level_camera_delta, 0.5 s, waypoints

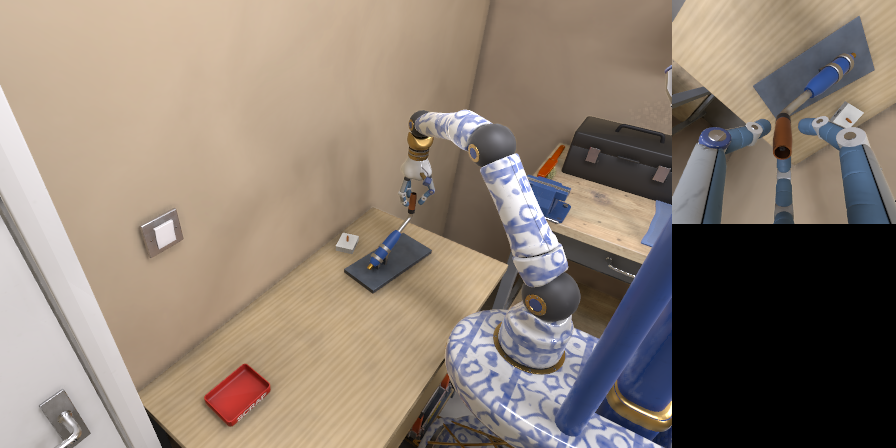R 250 757 1153, 1 100 0, -95 1 33, 38, tips 0 -25 146, 24 14 146, -25 14 146. Base. Camera 977, 1 60 80, 100 -1 0

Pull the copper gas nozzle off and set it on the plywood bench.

R500511500500500500484t500510500i492496500m506496500 B500500500
